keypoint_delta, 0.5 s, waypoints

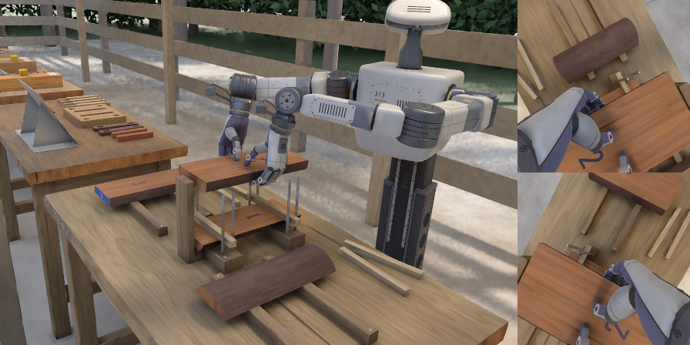R -59 451 1274, 20 64 -74, -47 73 50, 38, tips 16 24 124, 21 81 125, 4 74 125, -12 72 121, -27 81 109. L -8 452 1203, -64 65 40, -35 -72 60, 38, tips 15 -24 124, 21 -80 125, 4 -73 125, -13 -72 122, -28 -78 109. Base. Camera 688, 1 35 94, 100 -3 0

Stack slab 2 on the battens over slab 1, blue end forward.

R498596493492516510505493496t495526491i500477496m500494498r500496499l500498500 L494593498508518488499495504t500470490i500518497m501512495r500504499l501505500 B500500500
